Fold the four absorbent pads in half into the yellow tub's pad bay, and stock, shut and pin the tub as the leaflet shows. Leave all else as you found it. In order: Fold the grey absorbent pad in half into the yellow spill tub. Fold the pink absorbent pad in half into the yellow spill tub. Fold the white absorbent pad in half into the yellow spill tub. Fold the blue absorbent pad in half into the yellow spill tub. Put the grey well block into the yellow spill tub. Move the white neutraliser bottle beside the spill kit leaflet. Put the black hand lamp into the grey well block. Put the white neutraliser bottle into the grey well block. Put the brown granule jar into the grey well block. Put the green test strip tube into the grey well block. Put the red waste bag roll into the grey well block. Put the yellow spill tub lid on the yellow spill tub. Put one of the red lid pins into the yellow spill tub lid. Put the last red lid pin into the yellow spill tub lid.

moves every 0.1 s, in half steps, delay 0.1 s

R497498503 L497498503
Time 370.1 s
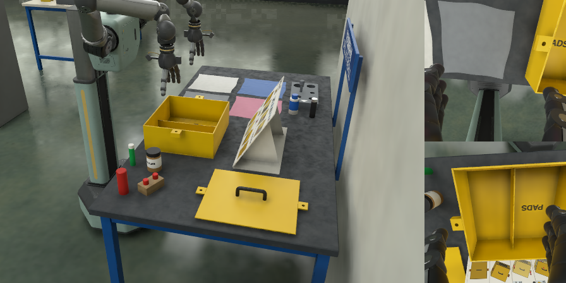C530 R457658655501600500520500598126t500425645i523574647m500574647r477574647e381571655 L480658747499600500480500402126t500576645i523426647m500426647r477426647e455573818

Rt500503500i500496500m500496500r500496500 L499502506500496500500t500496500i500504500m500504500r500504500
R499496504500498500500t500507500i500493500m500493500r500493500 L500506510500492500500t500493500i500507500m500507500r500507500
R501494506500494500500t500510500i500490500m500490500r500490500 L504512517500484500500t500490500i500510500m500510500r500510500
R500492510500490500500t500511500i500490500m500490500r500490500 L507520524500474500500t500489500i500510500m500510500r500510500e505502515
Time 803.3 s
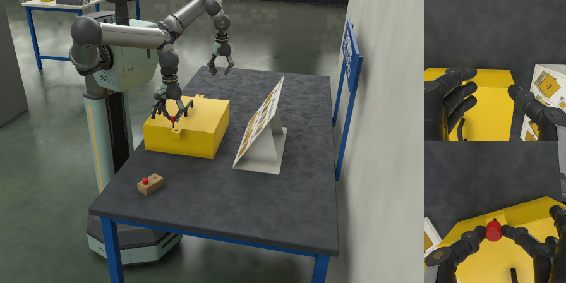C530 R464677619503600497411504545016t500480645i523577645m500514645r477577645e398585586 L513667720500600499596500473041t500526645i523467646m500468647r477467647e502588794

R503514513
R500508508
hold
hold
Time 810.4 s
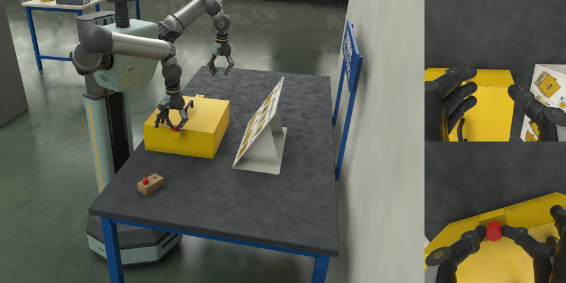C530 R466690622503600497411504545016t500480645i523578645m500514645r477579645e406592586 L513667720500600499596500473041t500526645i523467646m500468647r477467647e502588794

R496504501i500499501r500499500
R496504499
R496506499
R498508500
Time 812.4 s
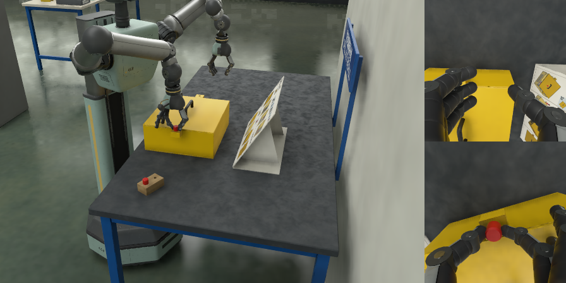C530 R466690622503600497411504545015t500481645i523578645m500514645r477578644e406592585 L513667720500600499596500473041t500526645i523467646m500468647r477467647e502588794

hold
hold
R498496500
R498492500
R498486500
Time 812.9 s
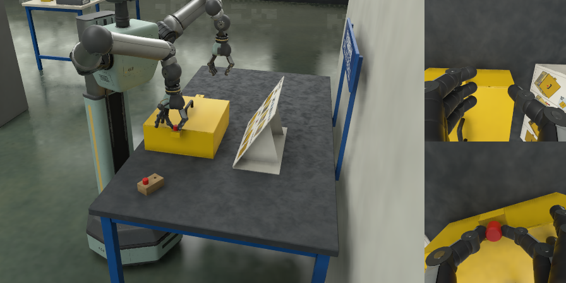C530 R466689622503600497411504545015t500481645i523578645m500514645r477578644e405592585 L513667720500600499596500473041t500526645i523467646m500468647r477467647e502588794

R498482500
R498480500e496486507
R498480500
R498482502
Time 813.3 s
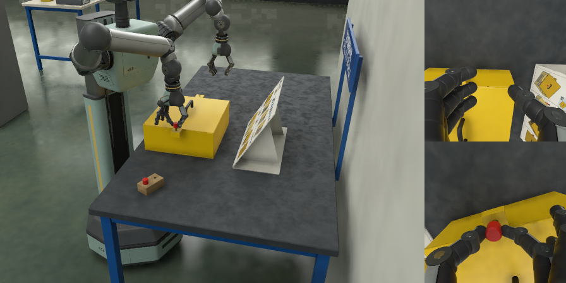C530 R466686622504600497411504545015t500481645i523578645m500514645r477578644e404590586 L513667720500600499596500473041t500526645i523467646m500468647r477467647e502588794

R498482500
R498486500
R498490500
hold
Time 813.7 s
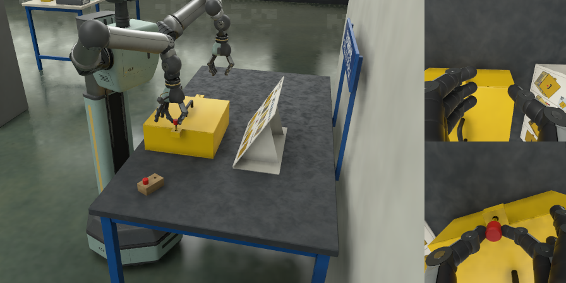C530 R466683622503600497411504545015t500481645i523578645m500514645r477578644e403588587 L513667720500600499596500473041t500526645i523467646m500468647r477467647e502588794

hold
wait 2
R496502501
R496506501
R496510501
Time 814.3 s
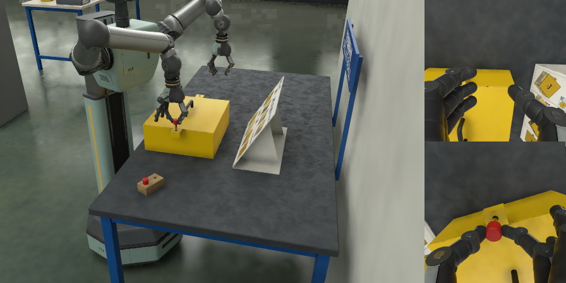C530 R466683622503600497411504545015t500481645i523578645m500514645r477578644e403588587 L513667720500600499596500473041t500526645i523467646m500468647r477467647e502588794

R498514500
R498516500
R498516500
R496514499
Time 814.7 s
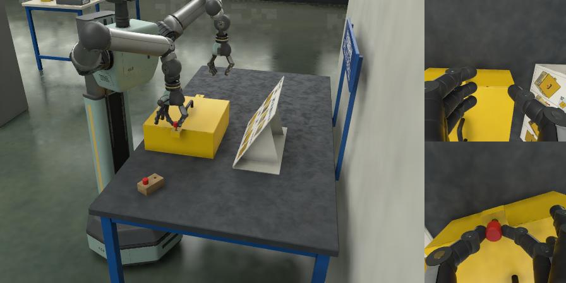C530 R466686622503600497411504545015t500481645i523578645m500514645r477578644e404589586 L513667720500600499596500473041t500526645i523467646m500468647r477467647e502588794

R496514501
R496516501
R498514500
R498510500
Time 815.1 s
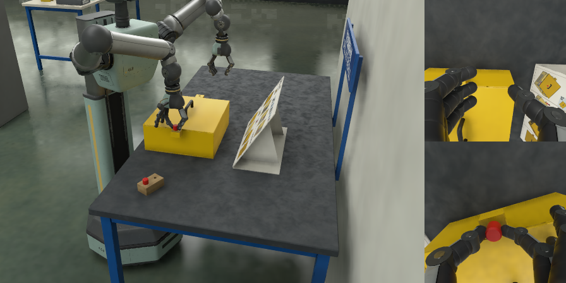C530 R465690622503600497411504545015t500481645i523578645m500514645r477578644e405591586 L513667720500600499596500473041t500526645i523467646m500468647r477467647e502588794

R498508502
R498506502
R498508502
R498512502
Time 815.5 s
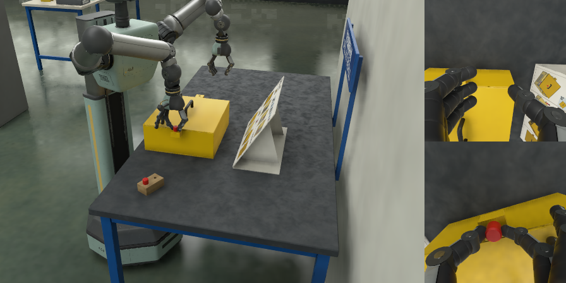C530 R465691622504600497411505545015t500481645i523578645m500514645r477578644e406592585 L513667720500600499596500473041t500526645i523467646m500468647r477467647e502588794

hold
R496514501t500521491m500472486r500499501
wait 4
R496512501
R496510501
R496506501
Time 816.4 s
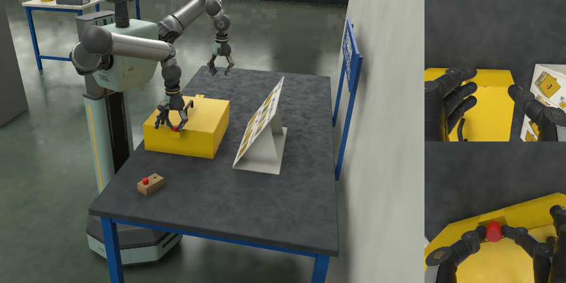C530 R466691622504600497411504545015t500481644i523578645m500514645r477579645e406593585 L513667720500600499596500473041t500526645i523467646m500468647r477467647e502588794

R496504501
R498502502
R498498502
R498496502
hold
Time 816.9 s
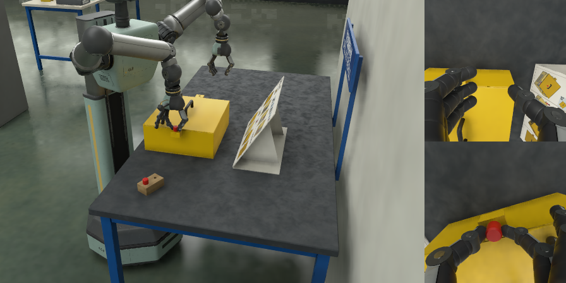C530 R466691622503600497411504545015t500481644i523578645m500514645r477578645e406592585 L513667720500600499596500473041t500526645i523467646m500468647r477467647e502588794

R496496499
hold
hold
hold
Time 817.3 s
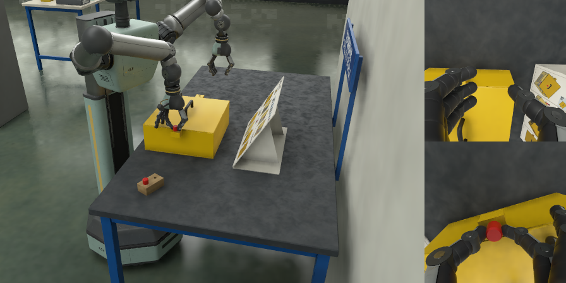C530 R465690622503600497411504545015t500481644i523578645m500514646r477578645e405592585 L513667720500600499596500473041t500526645i523467646m500468647r477467647e502588794

R498500500
R500502500
hold
R498502502
hold
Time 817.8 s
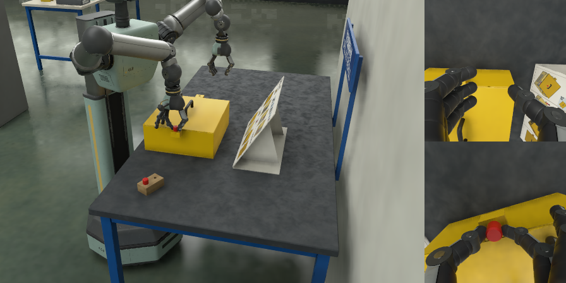C530 R466691622503600497411504545015t500481644i523578645m500514646r477578645e406592585 L513667720500600499596500473041t500526645i523467646m500468647r477467647e502588794

hold
Rt500515494m500477489
Rt500505498m500492497
Rt500499500m500500501
Rm500501500
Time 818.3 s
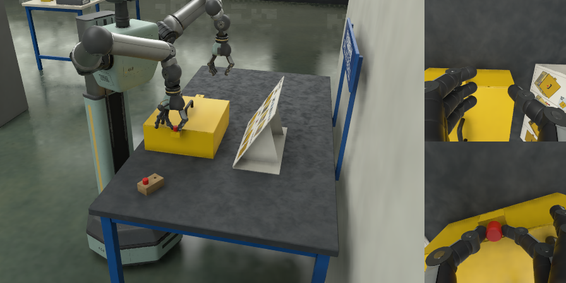C530 R466691622503600497411504545016t500481644i523578645m500514646r477578645e406592585 L513667720500600499596500473041t500526645i523467646m500468647r477467647e502588794

hold
Rt500500499m500501500
Rt500498500m500503500
Rt500493500i500508496m500509500r500505497
Rt500489500i500514492m500514500r500512494
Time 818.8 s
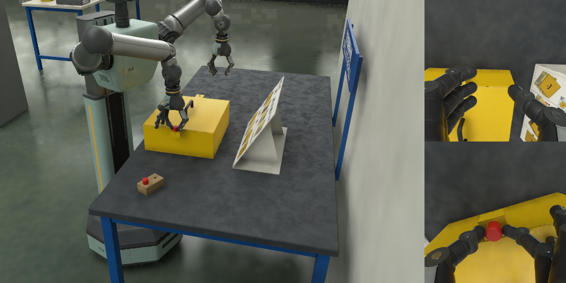C530 R466691622503600497411504545021t500478645i523578645m500517646r477578645e406592585 L513667720500600499596500473041t500526645i523467646m500468647r477467647e502588794

Rt500492500i500514492m500515501r500523486
Rt500496500i500513491m500513501r500517489
R498498500i500512491m500503501r500511492
Rt500501500i500509492m500498500r500504496
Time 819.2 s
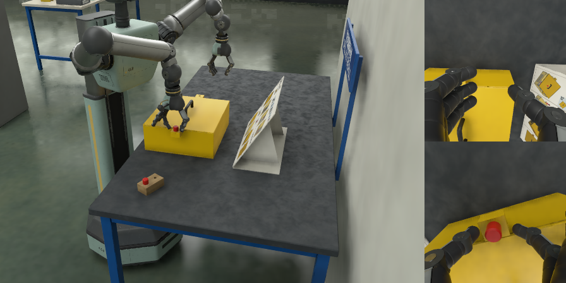C530 R465691622503600497411504545044t500470645i523594636m500532646r477597634e406593585 L513667720500600499596500473041t500526645i523467646m500468647r477467647e502588794

Ri500506495m500496500
Ri500503497r500504496
R498494500r500502498
R498490500i500501499e499490506
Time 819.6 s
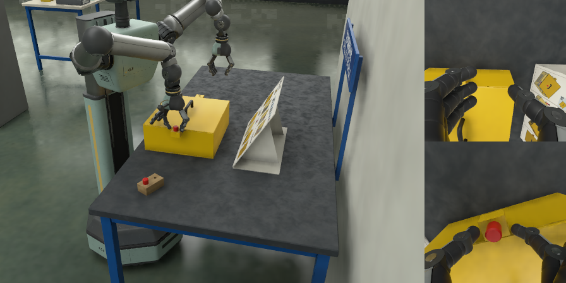C530 R466691622503600497411504545041t500470645i523602630m500529646r477597634e406593585 L513667720500600499596500473041t500526645i523467646m500468647r477467647e502588794

hold
Rr500503498
hold
Rr500504497
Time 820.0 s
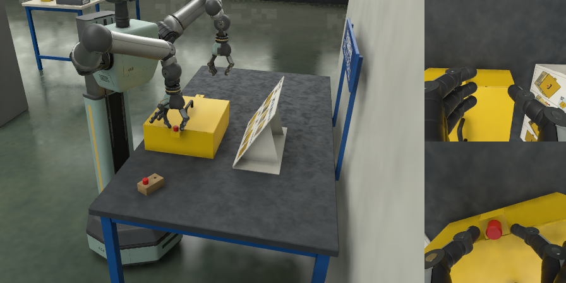C530 R466690622503600497411504545040t500470645i523602629m500528646r477597634e405591586 L513667720500600499596500473041t500526645i523467646m500468647r477467647e502589794

R498496500r500505496
R498486502
R497474497
R491470477502506500500
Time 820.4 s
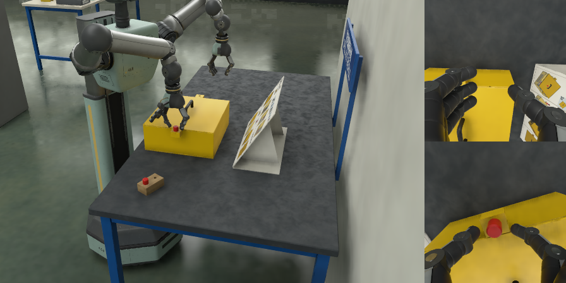C530 R466688622503600497411504545040t500470645i523602629m500528646r477602630e405591586 L513667720500600499596500473041t500526645i523467646m500468647r477467647e502588794

R482474453502512502500
R477484429503516505500
R474494418505518505500
R471502413503516505500e455512480
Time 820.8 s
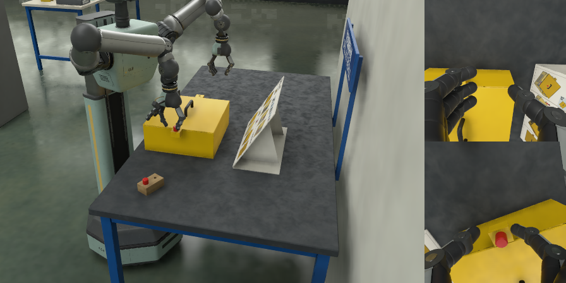C530 R462683611501600499416501554040t500470645i523602629m500528646r477603629e397590583 L513667720500600499596500473041t500526645i523467646m500468647r477467647e502589794

R468508415502514502500e457512482
R468512417502512502500
R466518416502508502500
R465526420
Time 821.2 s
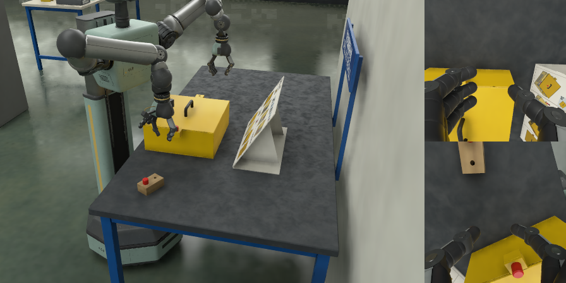C530 R456685592499600502421498562040t500470645i523602629m500528646r477603629e387593579 L513667720500600499596500473041t500526645i523467646m500468647r477467647e502588794

R464530422
R464530422e472520487
R466528425e476516490
R469528427e481518492
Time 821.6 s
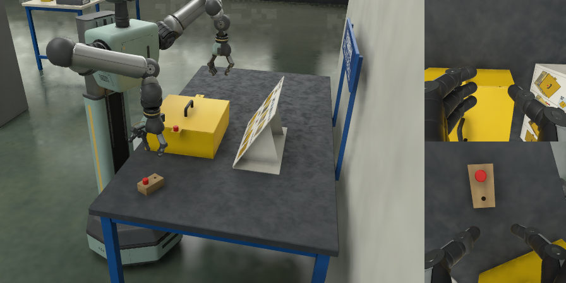C530 R448692575498600502421497562040t500470645i523602629m500528646r477603629e379599575 L513667720500600499596500473041t500526645i523467646m500468647r477467647e502588794

R471532430
R475538447
R483542467
R491542484
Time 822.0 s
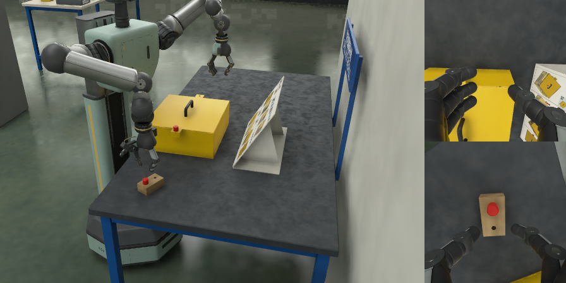C530 R442700561498600502421497562040t500470645i523602629m500528646r477603629e375603573 L513667720500600499596500473041t500526645i523467646m500468647r477467647e502588794

R497534495
R498524500e508524494
R498514500e503522495
R498506500
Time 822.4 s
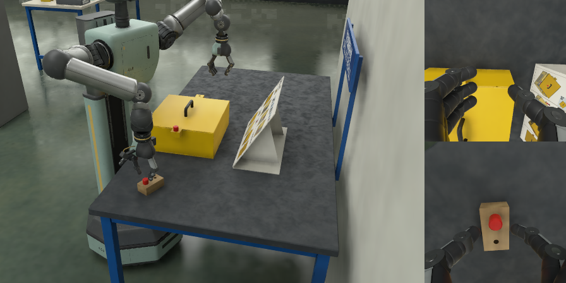C530 R442707560498600502422497562040t500470645i523602629m500528646r477603629e375608572 L513667720500600499596500473041t500526645i523467646m500468647r477467647e502588794

hold
R500498502500502500500
hold
hold
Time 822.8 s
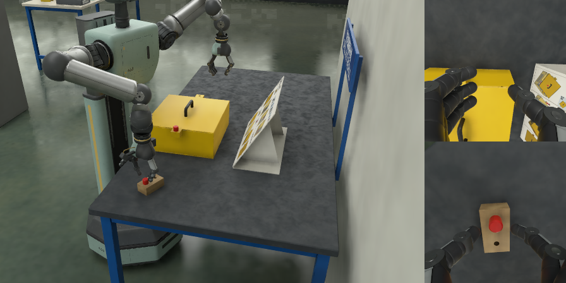C530 R442708559498600502422497563040t500470645i523602629m500528646r477603629e375609571 L513667720500600499596500473041t500526645i523467646m500468647r477467647e502589794

hold
hold
hold
R499498504
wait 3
R498500502t500503500m500497500
R498502502t500504500m500495500
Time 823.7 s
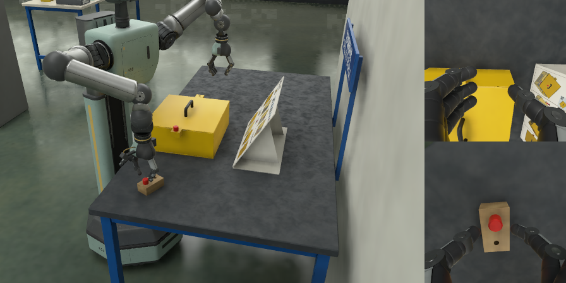C530 R442708560498600502422497563040t500470645i523602629m500528646r477603629e375609571 L513667720500600499596500473041t500526645i523467646m500468647r477467647e502589794

R498506502498500498500t500501500m500499500
R495510503497500497500t500504499i500499501m500495499r500499501
R495512503t500501500i500501500m500499500r500499500
R497514503498500498500t500502500i500500501m500496500
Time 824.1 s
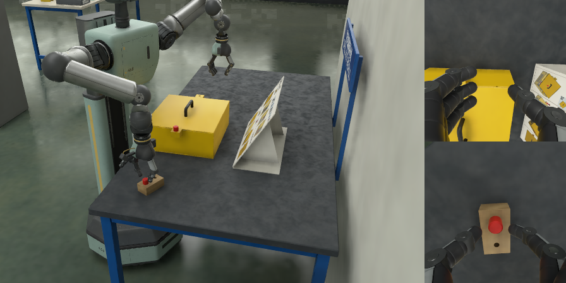C530 R442709560499600501422499563034t500473645i523602629m500525646r477603629e374610571 L513667720500600499596500473041t500526645i523467646m500468647r477467647e502589794

R498514502499500496500t500507499i500496503m500490498r500497502
R495512503498500498500t500500501i500499501m500499500r500502499e491514496
R497508503498500498500t500500501i500501499m500502501r500501499e497520495
R498504502t500498501r500502499e495514497
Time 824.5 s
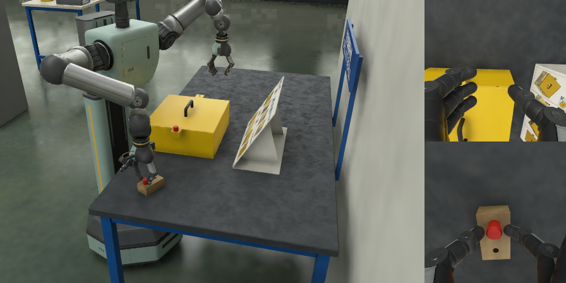C530 R441713560501600500422501563023t500477644i523599633m500518645r477601630e373612570 L513667720500600499596500473041t500526645i523467646m500468647r477467647e502589794

R498500502498500500500m500503501e500508498
Rr500503498
R500498502r500502498
hold
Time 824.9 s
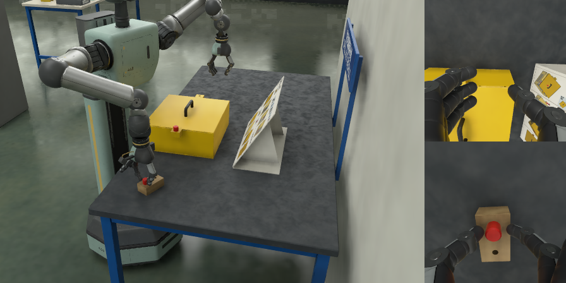C530 R441713560501600499422502563029t500475645i523601631m500523647r477602630e372615570 L513667720500600499596500473041t500526645i523467646m500468647r477467647e502588794

Rt500502500m500498500
Rt500505500m500495500
Rm500495500
Rt500505500m500495500
Rt500503500m500495500
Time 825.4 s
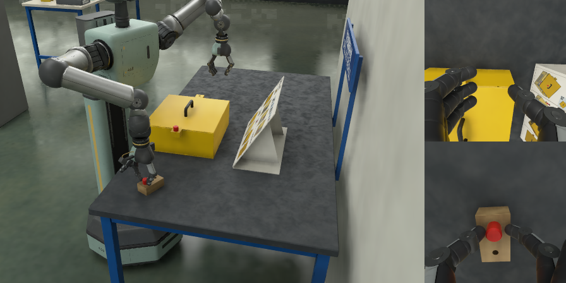C530 R441713560501600499422502563023t500478645i523601631m500520647r477603629e372615570 L513667720500600499596500473041t500526645i523467646m500468647r477467647e502588794

Rt500500499m500495500
Rt500501500m500499500
Rt500506498i500501499m500492497r500498502
Rt500512496i500498502m500486494r500494505
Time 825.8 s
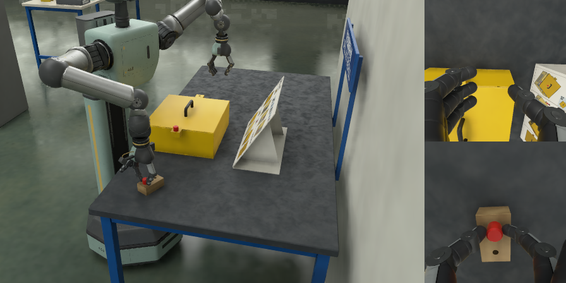C530 R441713560501600499422502563019t500479645i523601631m500516647r477603629e372615570 L513667720500600499596500473041t500526645i523467646m500468647r477467647e502588794

Rt500515494i500494505m500481491
Rt500513495i500492506r500494505
Ri500492506m500481492r500494505
Ri500494504r500494505
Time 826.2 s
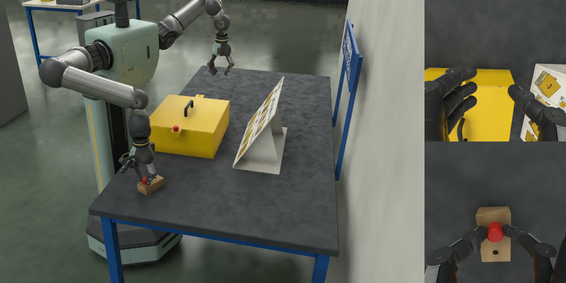C530 R441713560501600499422502563016t500482644i523596635m500515646r477597634e372615570 L513667720500600499596500473041t500526645i523467646m500468647r477467647e502588794

Ri500494504r500493505
Ri500494504
hold
Ri500496502r500497502
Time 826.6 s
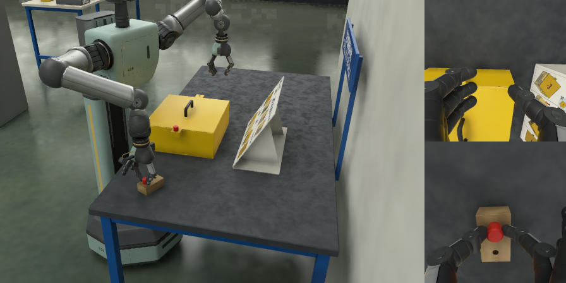C530 R441713560501600499422502563016t500482644i523588640m500515646r477590639e372615570 L513667720500600499596500473041t500526645i523467646m500468647r477467647e502588794

hold
hold
Ri500497501
hold
Ri500496502
Ri500496502
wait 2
